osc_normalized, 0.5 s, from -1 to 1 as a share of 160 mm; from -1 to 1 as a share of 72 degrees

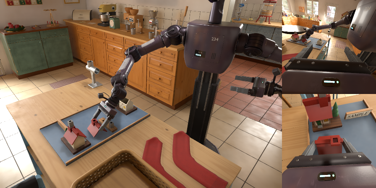R 670 -399 63, 66 -27 -70, -37 -93 0, 87. L 313 196 318, -4 -100 -7, -100 4 7, 110. Base. Camera 1241 212 712, -75 -44 -50, -51 86 1

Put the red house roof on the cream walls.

[-0.347, 0.019, 0.481, -0.013, 0.005, 0.020, -0.44, 0.000, 0.000, 0.000, 0.000, 0.000, 0.000, -1.00, 0.000, 0.000, 0.000]
